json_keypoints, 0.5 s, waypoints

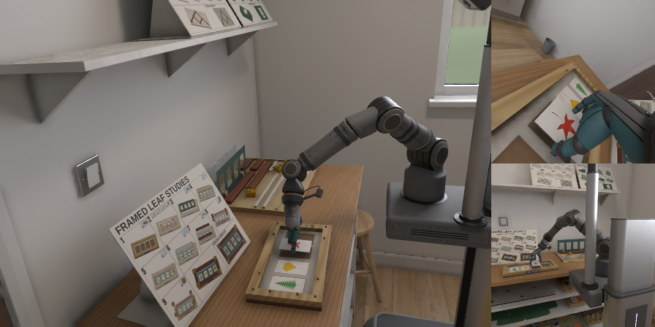R 431 365 43, 0 -1 -100, -6 100 -1, 39, tips 13 3 105, 12 73 106, 5 37 59. Base. Camera 199 1364 702, 32 -88 -36, -95 -32 -7
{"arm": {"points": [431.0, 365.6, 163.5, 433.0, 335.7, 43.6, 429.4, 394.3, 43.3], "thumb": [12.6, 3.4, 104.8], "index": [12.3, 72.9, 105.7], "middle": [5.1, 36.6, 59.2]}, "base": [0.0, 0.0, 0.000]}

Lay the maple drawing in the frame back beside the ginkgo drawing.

{"arm": {"points": [430.9, 365.3, 148.2, 432.6, 342.9, 28.3, 429.6, 386.3, 28.1], "thumb": [12.7, 6.9, 105.0], "index": [12.5, 69.6, 105.9], "middle": [5.1, 36.5, 60.0]}, "base": [0.1, -0.2, 0.000]}
